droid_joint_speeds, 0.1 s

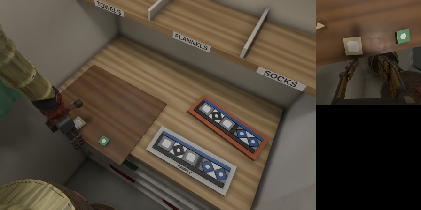R joints -30 8 51 109 -1 12 -139, 356 186 22, -1 -1 -100, -18 -98 1, 70. Torso joints 263. Base. Camera 193 -290 845, 49 27 -83, 52 -85 3

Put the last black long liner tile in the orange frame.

[0.16, 0.21, -0.11, -0.28, 0.01, 0.18, -0.18, 0.47, 0.000, 0.000, 0.000, 0.00]
